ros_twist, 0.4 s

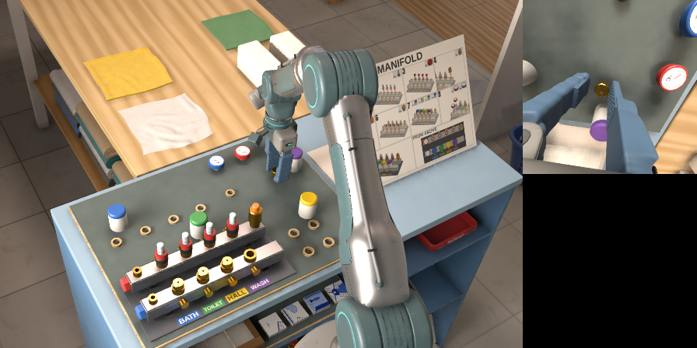R 621 -182 37, 0 1 -100, 99 -11 0, 32. Base. Camera -330 502 1172, 59 -40 -70, -52 -85 5

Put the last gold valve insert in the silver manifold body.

twist: {linear: {x: 0.000, y: 0.000, z: 0.000}, angular: {x: 0.00, y: 0.00, z: 0.00}}
gripper: {position: 0.014}
cmd_vel: {linear: {x: 0.000, y: 0.000}, angular: {z: 0.000}}
